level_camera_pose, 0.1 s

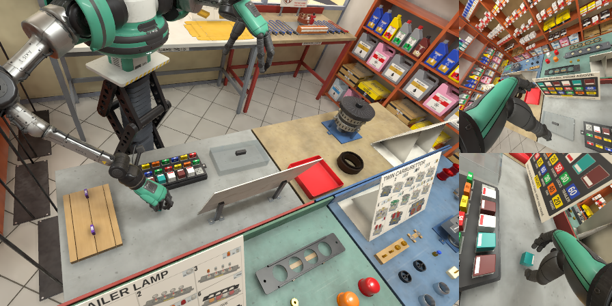R -111 817 447, -1 100 -1, 99 1 -17, 48, tips 15 15 125, 24 78 126, 7 78 125, -10 40 66, -21 39 60. L 102 317 631, 0 100 0, -87 0 49, 96, tips 15 12 123, 21 -106 124, 4 -106 125, -13 -107 122, -28 -104 102. Base. Camera 871, 14 74 66, 98 -19 0
R472704362499600499599501483048t500500500i500500500m500500500r500500500l500500500 L525579408500600500413500549096t500500500i500500500m500500500r500500500l500500500 B500500500

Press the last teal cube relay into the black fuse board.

R472704361500600499600500503048m500499500r500500499
